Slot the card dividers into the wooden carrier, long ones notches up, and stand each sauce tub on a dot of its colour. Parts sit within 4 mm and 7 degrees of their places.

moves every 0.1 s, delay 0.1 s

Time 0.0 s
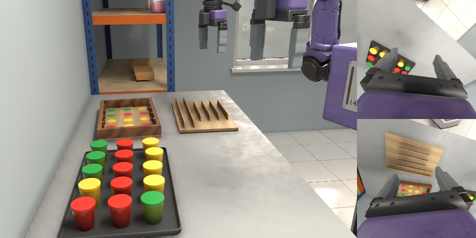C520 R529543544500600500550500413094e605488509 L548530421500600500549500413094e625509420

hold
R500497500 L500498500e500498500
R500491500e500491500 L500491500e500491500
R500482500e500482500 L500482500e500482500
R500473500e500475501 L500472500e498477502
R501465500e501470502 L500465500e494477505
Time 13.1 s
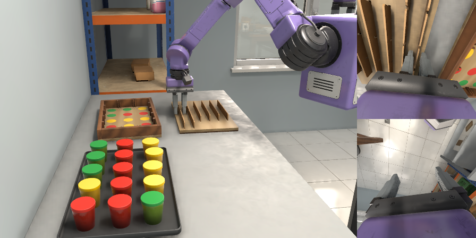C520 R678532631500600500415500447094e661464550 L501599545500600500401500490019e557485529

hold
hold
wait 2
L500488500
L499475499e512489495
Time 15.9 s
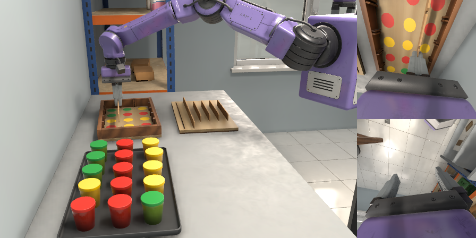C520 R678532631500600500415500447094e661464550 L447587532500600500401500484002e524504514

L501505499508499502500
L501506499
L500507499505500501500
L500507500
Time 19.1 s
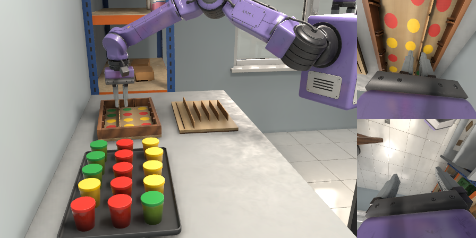C520 R678532631500600500415500447094e661464550 L450588532499600503401500483020e528499515

L569492516499503499500e551461518
L571497516
L572499516498503499500
L572500516
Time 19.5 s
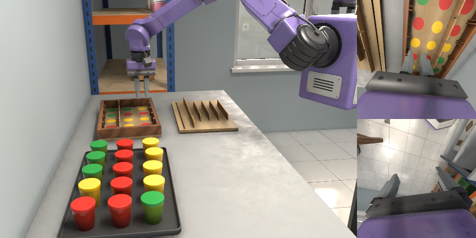C520 R679532631500600500415500447094e661464550 L471582537499600503401500485020e543486520

L572500516498502499500
L570501516499502499500e551482509
L565503515499502499500
L556507512499502499500
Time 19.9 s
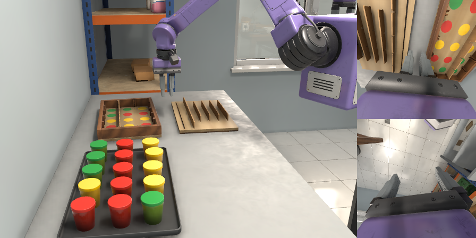C520 R679532631500600500415500447094e661464550 L492581542499600501401499487020e559478523

L544510510499502499500e526493501
L529512506e511496498
L515512503e499498497
L506510501e495499498
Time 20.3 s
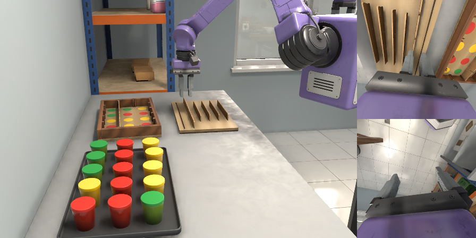C520 R679532631500600500415500447094e661464550 L507584546500600500401500490020e569476525

L502506500e495500499
Le498500499
hold
hold
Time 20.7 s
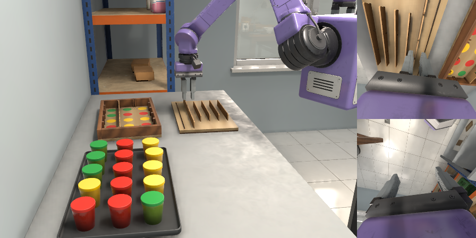C520 R678532631500600500415500447094e661464550 L509586546500600500401500490020e568476524

hold
L500511500
L500522500
L500532500499500500500
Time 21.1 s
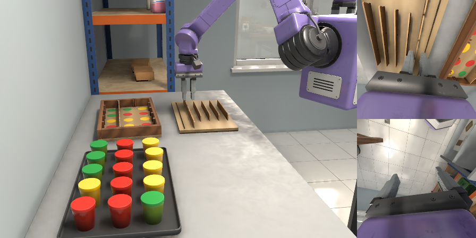C520 R679532631500600500415500447094e661464550 L509587546500600500401500490020e567476524

L500534500
L500529500
L501522500
L500513500
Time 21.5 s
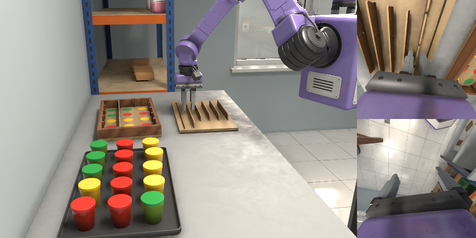C520 R678532631500600500415500447094e661464550 L509596546500600499401500490020e563480527

hold
hold
L500501500500500500480
hold
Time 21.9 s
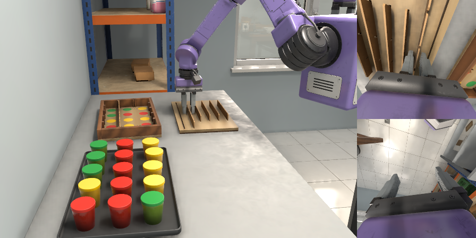C520 R679532631500600500415500447094e661464550 L509600546500600499401500490019e561482528

hold
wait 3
L500489499
L499476499
L496460499e518483489
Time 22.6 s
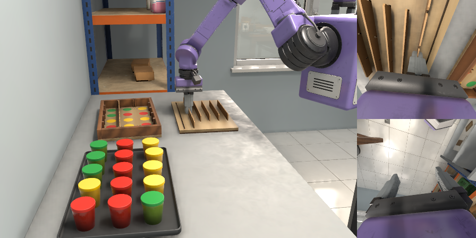C520 R678532631500600500415500447094e661464550 L509599546500600499401500490002e561481528

L490452497e517482487
L474457493500499500500e502489488
L456469488500498500500e483498490
L442483485500497500500
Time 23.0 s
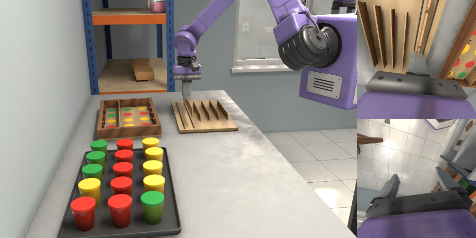C520 R679532631500600500415500447094e661464550 L506586546500600500401500490002e565476524

L434493483
L432498482500497501500
L432500481
L435501482500497501500e455526492
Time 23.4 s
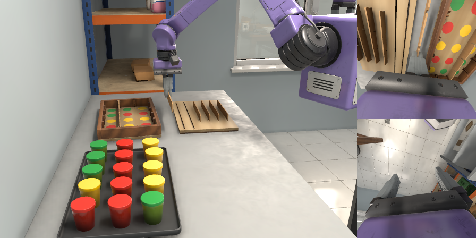C520 R678532631500600500415500447094e661464550 L488582541501600500401501487002e554479522

L439502483
L449506486500498501500
L459509489500498501500
L474512493
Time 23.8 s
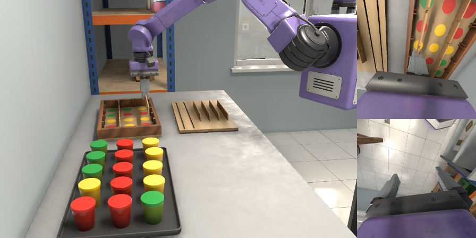C520 R678532631500600500415500447094e661464550 L469583536501600500401500485002e540487519

L487511497
L495508499
L499505500
hold
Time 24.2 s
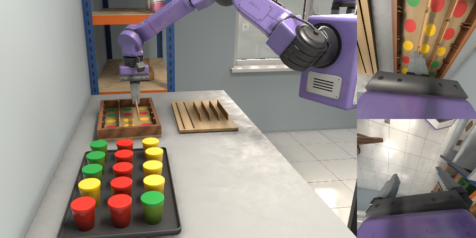C520 R678532631500600500415500447094e661464550 L462586534500600499401500483002e535492518

hold
hold
hold
L500501501502500500500
L500503502507500501500
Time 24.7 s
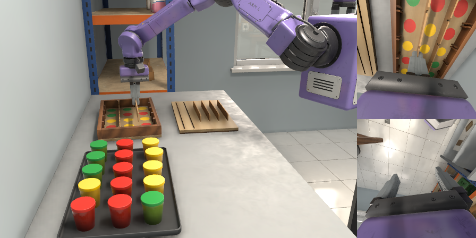C520 R678532631500600500415500447094e661464550 L462587534500600500401500483002e535492518

L500505502508499501500
L500506501507499501500
L500507501
L501507500
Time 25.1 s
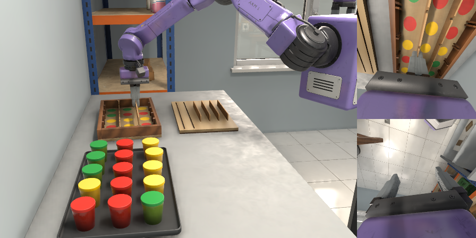C520 R678532631500600500415500447094e661464550 L462588535499600506401500483002e534491515

L501508499
L501507497
L501507497
L501507498499500499500
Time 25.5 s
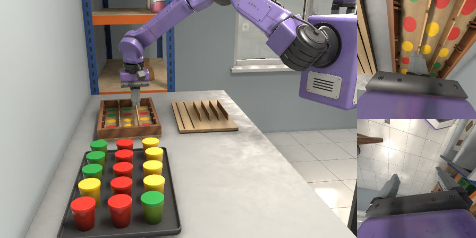C520 R678532631500600500415500447094e661464550 L462591534499600507401500483002e533492515

L500507499497500499500
L500508500496500499500
L500508501
L500508501
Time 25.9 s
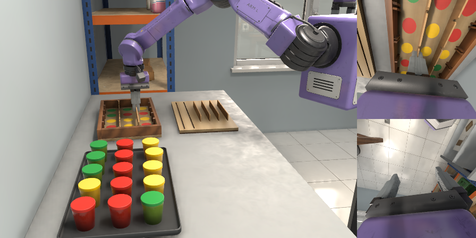C520 R679532631500600500415500447094e661464550 L462593534500600504401500483002e532494516

L500507501499500500500
L500507500
L500507500
L500508500
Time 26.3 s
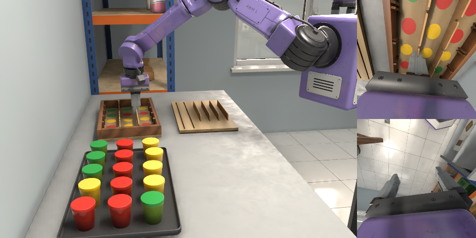C520 R678532631500600500415500447094e661464550 L462595534500600503401500483002e532495517

L500508500
L500508500
L500507500500500500518
hold
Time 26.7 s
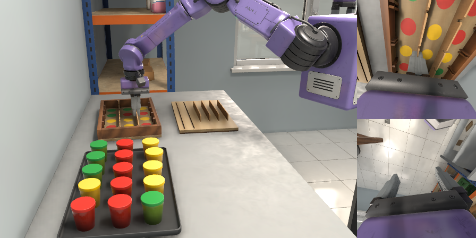C520 R679532631500600500415500447094e661464550 L462597534500600502401500483003e531497518

hold
hold
hold
hold
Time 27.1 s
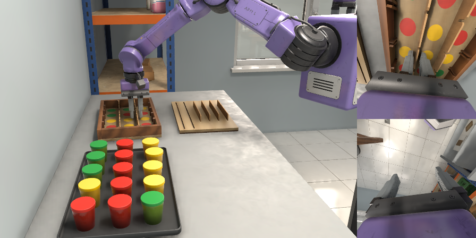C520 R678532631500600500415500447094e661464550 L462599534500600503401500483020e531497518

hold
L500488500e505494502
L502475500
L509459502
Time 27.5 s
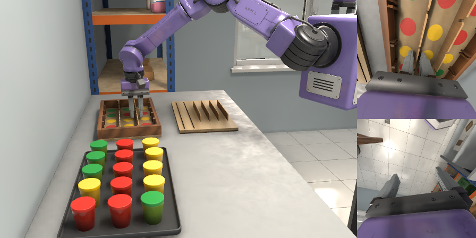C520 R678532631500600500415500447094e661464550 L462597534500600503401500483020e531497518

R501500500 L520452505500501500500
L538458509
L554471512499502500500
L566485515498502499500e552468511
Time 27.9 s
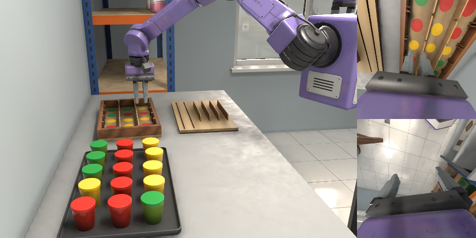C520 R678532631500600500415500447094e661464550 L467585536499600503401500484020e538488517

L572493516498503499500e554473513
L574498517
L575500517498502499500
L573502516498502499500
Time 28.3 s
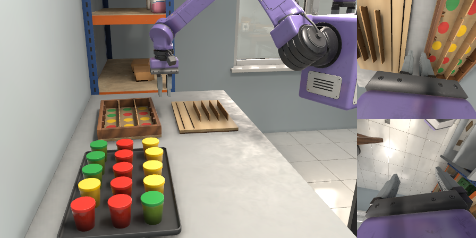C520 R679532631500600500415500447094e661464550 L490581541500600502401500486020e554479521

L570503514
L560506512499502499500
L549509510499502499500e526492497
L532512507e512496498
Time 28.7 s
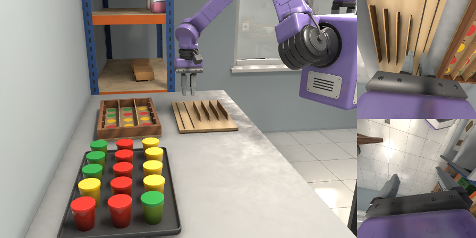C520 R679532631500600500415500447094e661464550 L511582546500600500401500488020e569474522

L518513504
L507510502
hold
hold
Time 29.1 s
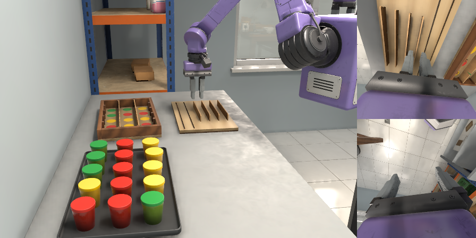C520 R678532631500600500415500447094e661464550 L517586547500600500401500489020e572473522

hold
hold
L501511500500501500500
L501522500
L501532500
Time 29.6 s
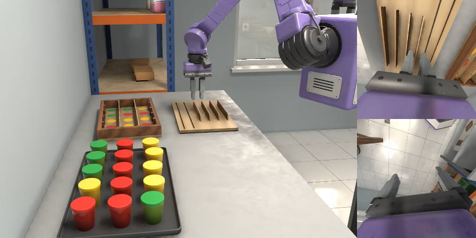C520 R679532631500600500415500447094e661464550 L517586547500600500401500489020e571473522

L500534500
L500529499
L500522499
hold
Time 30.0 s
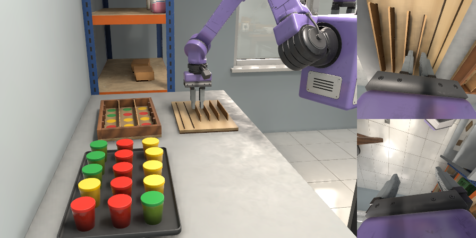C520 R678532631500600500415500447094e661464550 L517596547501600499400501490020e566477525

L500506500
hold
L500501500500500501480
hold
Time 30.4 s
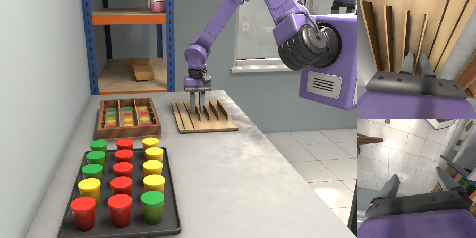C520 R679532631500600500415500447094e661464550 L517599547500600500400500490020e564478526

hold
hold
hold
hold
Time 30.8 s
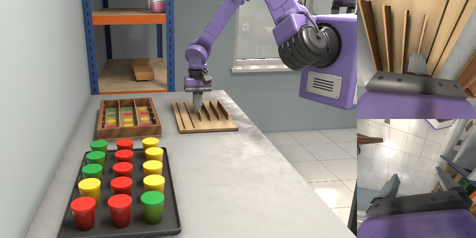C520 R679532631500600500415500447094e661464550 L517600547500600500400500490002e564478526

hold
L500488500
L500475500
L500463500e520484488
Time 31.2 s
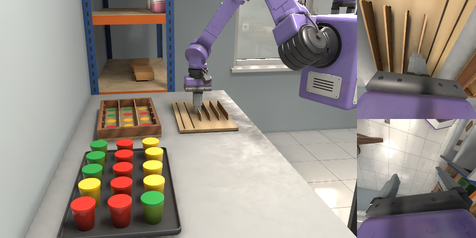C520 R678532631500600500415500447094e661464550 L517598547500600500400500490002e565478526

L499460499e521484487
L496466497500496500500e517488490
L492474495500491499500e510493493
L486483492500484499500
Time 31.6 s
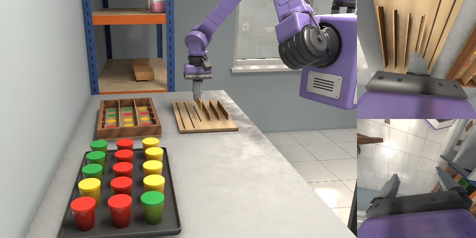C520 R679532631500600500415500447094e661464550 L517587546499600500401499489002e571473522

L481488489500480499500
L474492484500477500500
L469494481500476501500
L466496479500476501500
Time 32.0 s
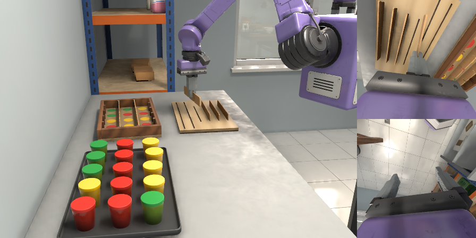C520 R679532631500600500415500447094e661464550 L511583543500600500405500469002e570473521

L465498478500476501500
L466499479500476500500
L468500479500475500500e480509503
L468500480500475500500e481510504
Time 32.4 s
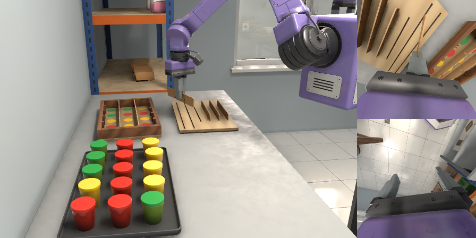C520 R678532631500600500415500447094e661464550 L500582537500600500416500445002e564474521

L469500480500475500500
L469500480500475501500
L469500481500475501500
L469500481499475501500
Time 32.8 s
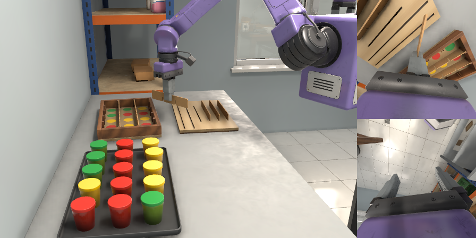C520 R679532631500600500415500447094e661464550 L490582530500600500434500425002e558477522

L469500481500475500500
L470500481500475500500
L469499480500475500500
L468500480500476500500
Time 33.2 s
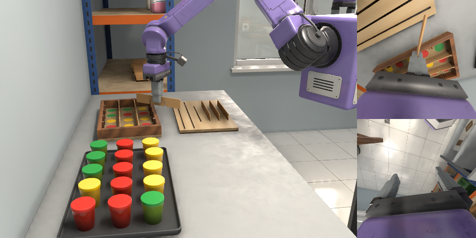C520 R679532631500600500415500447094e661464550 L481582525500600500456500410002e551481521

L466500479500476501500
L464501477500476501500e474517496
L462501476500476501500
L464502477500476500500
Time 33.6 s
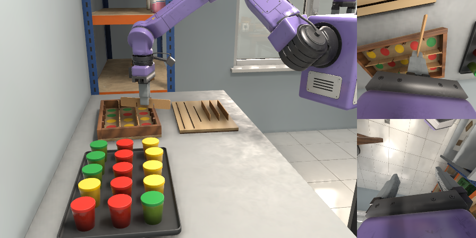C520 R679532631500600500415500447094e661464550 L471582518500600500481500402002e544484520

L469503480500476500500
L476505485500477500500
L482507489500478501500
L489509493
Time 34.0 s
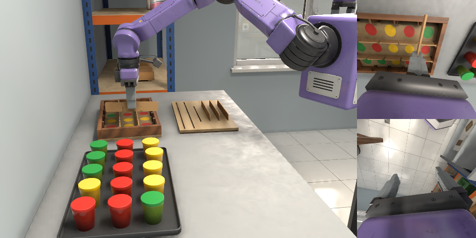C520 R678532631500600500415500447094e661464550 L462583513500600500503500400002e536490517

L494511496500491500500
hold
L500505500
hold
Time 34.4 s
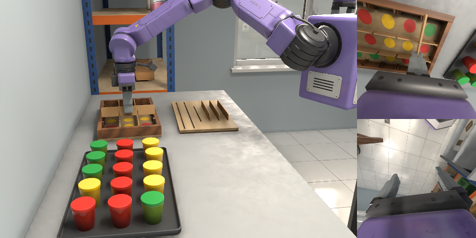C520 R678532631500600500415500447094e661464550 L459586511500600500517500401002e533493517

hold
hold
L500500500
L500501500500500501500
L498502500499500505500
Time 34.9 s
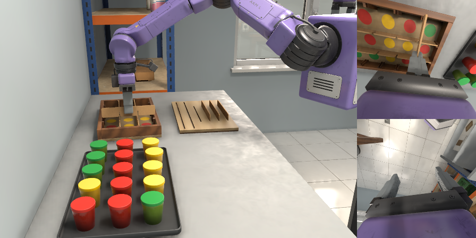C520 R679532631500600500415500447094e661464550 L459587511500600500517500401002e533493517

L498503500498500508500
L498504500498500508500
L499506500
L500507500
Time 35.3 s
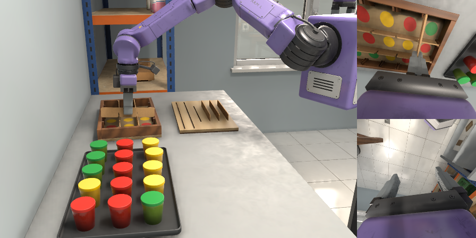C520 R679532631500600500415500447094e661464550 L458588511494600499517500401002e535493519

L500508500
L501508501
L503507501
L503507501500500498500
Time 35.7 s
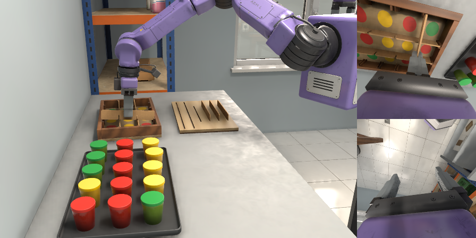C520 R678532631500600500415500447094e661464550 L458590511492600498517500401002e535493520

L502507500501500496500
L500507500501500494500
L499508500501500494500e489511496
L499508500501500495500e492510498
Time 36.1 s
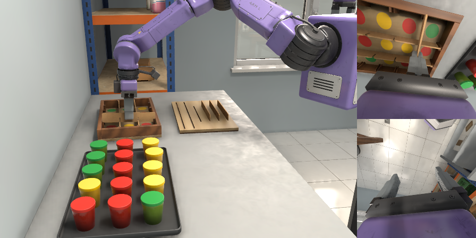C520 R678532631500600500415500447094e661464550 L459592511496600499517500401002e533495519

L499507500
L500507500
L500507500
L500508500
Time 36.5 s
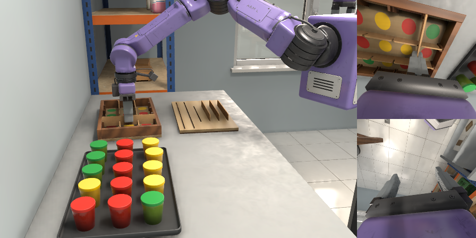C520 R678532631500600500415500447094e661464550 L459595511500600500517500401002e531497518

L500508500
L500509500
L500508500500500500518
L500506500
